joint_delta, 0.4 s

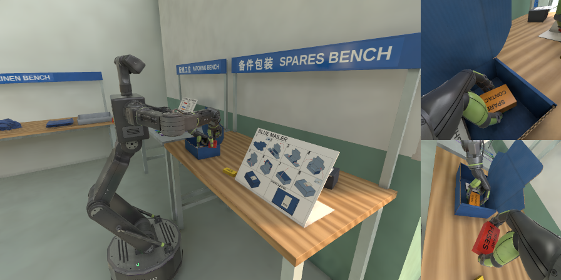R joints 91 77 -93 112 107 -51 -29, 435 -269 155, 3 4 -100, 54 84 5, 71, tips 15 8 125, 24 94 127, 7 93 125, -10 42 56, -22 42 51. L joints 68 26 -92 103 33 -48 87, 476 -62 42, -6 -43 -90, -97 24 -5, 45, tips 15 -13 124, 24 -73 126, 6 -72 125, -10 -43 55, -22 -41 51. Torso joints 452. Base. Camera -72 -1293 543, 41 86 -31, 90 -44 -3

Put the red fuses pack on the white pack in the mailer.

R500500500499500500500485t500516499i500498500m500487499r500500500l500500500 L499500499499499500500511t500507500i500491500m500491500r500500501l501501501 B500500500
